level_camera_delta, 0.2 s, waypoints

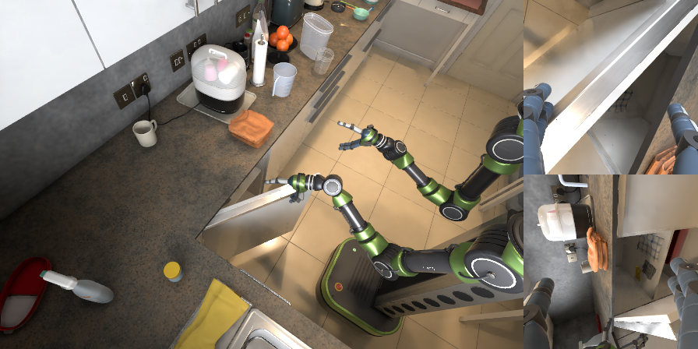R 442 881 793, -87 36 34, 35 93 -11, 126, tips 0 -75 145, 12 74 147, -12 74 147. L 167 983 550, -54 83 14, -80 -56 21, 126, tips 0 75 145, 12 -74 147, -12 -74 147. Base. Camera 1903, 7 84 54, 100 -9 0

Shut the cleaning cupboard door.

R500500500500500500499t500500500i500500500m500499501 L481499525501504503500t500500500i500500500m500500500 B500500500
